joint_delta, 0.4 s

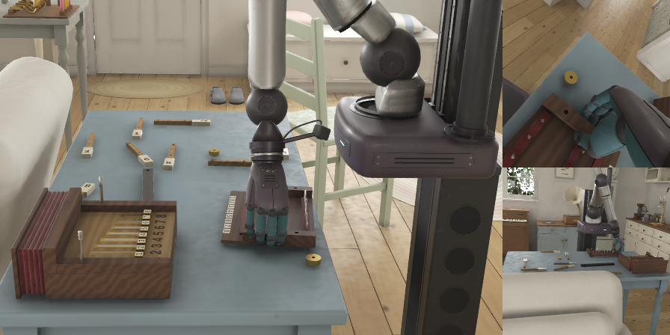R joints 8 44 32 134 20 1 -96, 285 157 808, -1 -25 -97, -2 97 -25, 17, tips 17 31 124, 21 63 124, 4 62 125, -12 60 121, -28 62 109. Torso joints 694. Base. Camera 397 1419 1431, -5 -93 -36, -100 4 2

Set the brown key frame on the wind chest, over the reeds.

R447362471514542592566485t502537482i499481493m500488495r500496499l500500500
